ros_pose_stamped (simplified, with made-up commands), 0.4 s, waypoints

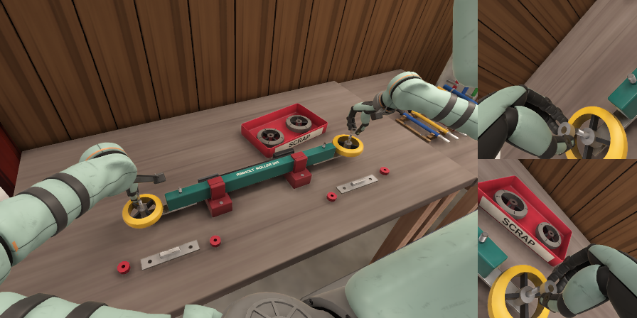R 528 -335 127, 0 0 -100, 100 0 0, 12, tips 14 27 104, 18 54 105, 3 51 104. L 532 328 127, 0 0 -100, -100 2 0, 12, tips 13 -26 104, 18 -52 105, 3 -50 104. Base. Camera 40 282 636, 67 -31 -67, -41 -91 1
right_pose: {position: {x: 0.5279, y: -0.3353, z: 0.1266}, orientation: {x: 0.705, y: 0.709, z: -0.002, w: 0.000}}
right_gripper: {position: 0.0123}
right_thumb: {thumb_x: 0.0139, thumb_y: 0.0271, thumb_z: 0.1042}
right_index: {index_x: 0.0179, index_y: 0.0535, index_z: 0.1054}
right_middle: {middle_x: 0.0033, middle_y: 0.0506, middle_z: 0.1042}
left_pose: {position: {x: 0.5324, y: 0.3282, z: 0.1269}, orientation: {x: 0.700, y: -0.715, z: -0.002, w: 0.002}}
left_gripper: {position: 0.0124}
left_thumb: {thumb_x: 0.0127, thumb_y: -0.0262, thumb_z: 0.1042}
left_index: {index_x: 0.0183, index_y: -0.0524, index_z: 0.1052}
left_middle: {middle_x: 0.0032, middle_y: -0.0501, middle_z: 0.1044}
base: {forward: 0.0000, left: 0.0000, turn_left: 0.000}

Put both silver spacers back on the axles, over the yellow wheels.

right_pose: {position: {x: 0.5312, y: -0.3303, z: 0.1277}, orientation: {x: 0.709, y: 0.705, z: -0.003, w: 0.000}}
right_gripper: {position: 0.0000}
right_thumb: {thumb_x: 0.0154, thumb_y: 0.0344, thumb_z: 0.1021}
right_index: {index_x: 0.0178, index_y: 0.0466, index_z: 0.1034}
right_middle: {middle_x: 0.0033, middle_y: 0.0504, middle_z: 0.1046}
left_pose: {position: {x: 0.5346, y: 0.3227, z: 0.1268}, orientation: {x: 0.703, y: -0.711, z: 0.000, w: 0.001}}
left_gripper: {position: 0.0000}
left_thumb: {thumb_x: 0.0137, thumb_y: -0.0326, thumb_z: 0.1028}
left_index: {index_x: 0.0177, index_y: -0.0463, index_z: 0.1032}
left_middle: {middle_x: 0.0036, middle_y: -0.0495, middle_z: 0.1042}
base: {forward: -0.0001, left: 0.0000, turn_left: 0.000}
